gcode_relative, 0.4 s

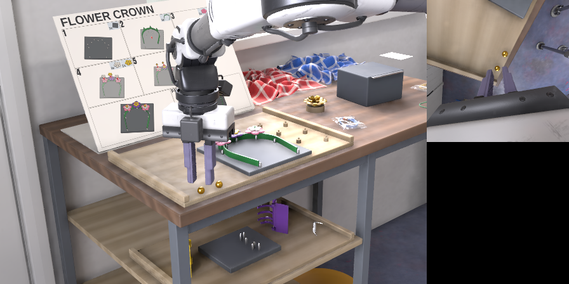R 649 188 42, 0 1 -100, -92 -40 0, 20. Camera 6 875 469, 62 -70 -36, -76 -65 -4

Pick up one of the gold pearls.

G91 G1 X1.2 Y-0.2 Z-12.2
